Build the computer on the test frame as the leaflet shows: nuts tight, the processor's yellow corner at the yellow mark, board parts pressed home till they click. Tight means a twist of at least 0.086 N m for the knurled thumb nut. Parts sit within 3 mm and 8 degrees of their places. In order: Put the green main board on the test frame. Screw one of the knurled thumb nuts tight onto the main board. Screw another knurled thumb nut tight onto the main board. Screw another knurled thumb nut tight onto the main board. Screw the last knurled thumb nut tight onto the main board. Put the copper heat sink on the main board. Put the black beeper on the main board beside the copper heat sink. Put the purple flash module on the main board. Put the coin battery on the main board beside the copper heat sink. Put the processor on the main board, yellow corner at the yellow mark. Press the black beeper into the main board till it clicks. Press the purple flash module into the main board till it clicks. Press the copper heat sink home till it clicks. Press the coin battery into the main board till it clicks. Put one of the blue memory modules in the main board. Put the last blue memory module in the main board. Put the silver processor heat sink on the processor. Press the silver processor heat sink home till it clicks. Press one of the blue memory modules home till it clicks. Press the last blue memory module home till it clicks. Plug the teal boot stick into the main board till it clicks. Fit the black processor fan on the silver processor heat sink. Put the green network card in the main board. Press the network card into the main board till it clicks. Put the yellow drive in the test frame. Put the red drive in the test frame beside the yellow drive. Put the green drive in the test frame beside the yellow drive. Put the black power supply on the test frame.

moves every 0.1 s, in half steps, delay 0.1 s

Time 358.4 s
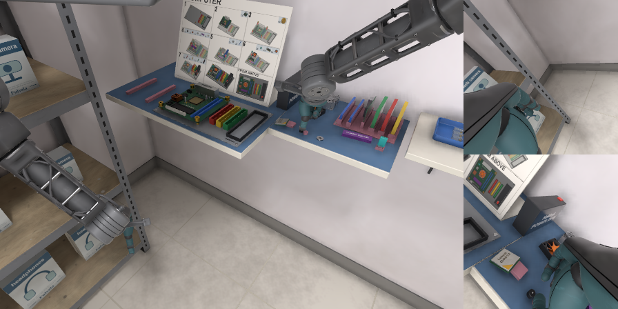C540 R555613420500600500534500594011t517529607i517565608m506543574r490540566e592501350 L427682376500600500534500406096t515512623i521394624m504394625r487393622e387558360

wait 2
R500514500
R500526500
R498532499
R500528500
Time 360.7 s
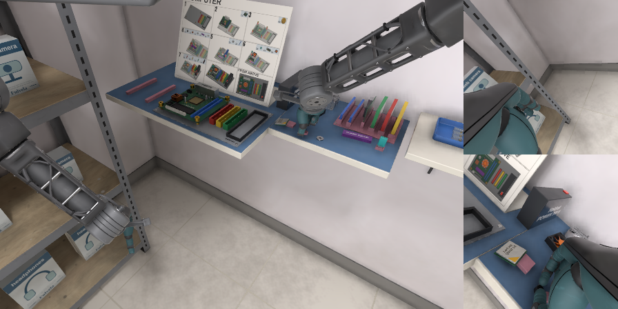C540 R555619420500600500534500594001t518534606i519556608m507544570r490540562e591505351 L427682376500600500534500406096t515512623i521394624m504394625r487393622e387558360

R500482500
R502476501m500500497r500501498
R502474501
R499482502
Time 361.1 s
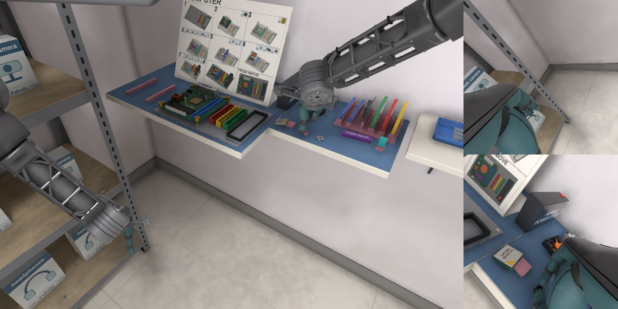C540 R555615420500600500534500594001t518534607i519556608m507544567r490541559e592502350 L427682376500600500534500406096t515512623i521394624m504394625r487393622e387558360

Rm500501498r500501499
hold
hold
R489492503500496500500
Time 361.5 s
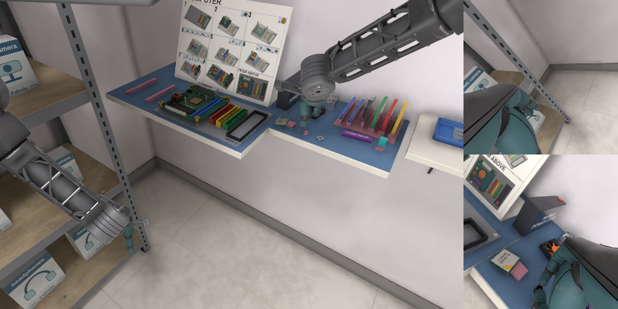C540 R555613421500600500534500594001t518534607i519556608m507545564r490542558e592502350 L427682376500600500534500406096t515512623i521394624m504394625r487393622e387558360

R473482507500492500500
R450470518500486500500
R427464524500480500500
R407466531500474500500
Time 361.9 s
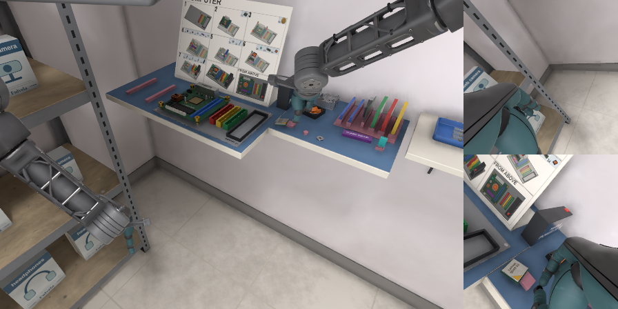C540 R546608424500600500525500597001t518534607i519556608m507545564r490542558e592502351 L427682376500600500534500406096t515512623i521394624m504394625r487393622e387558360

R395476537500470500500e486538536
R391488537500468500500e480548546
R390496539500468500500
R391500537498468499500
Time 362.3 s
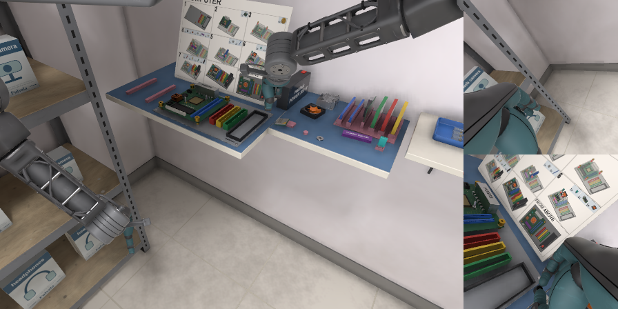C540 R524605431500600500503500600001t518534607i519556608m507545564r490542558e588512360 L427682376500600500534500406096t515512623i521394624m504394625r487393622e387559360

R389500537498468499500
R391500537500468500500
R389500537499468502500e454544566
R391500537499468502500e450536572
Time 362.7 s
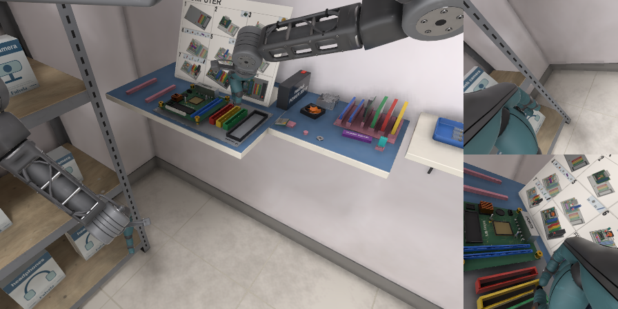C540 R501605439501600499480501598001t518534607i519556608m507545564r490542558e579523372 L427682376500600500534500406096t515512623i521394624m504394625r487393622e387559360

R390500539500468500500
R391500537500468500500
R389500537500468500500
R391498537500468500500e431516575
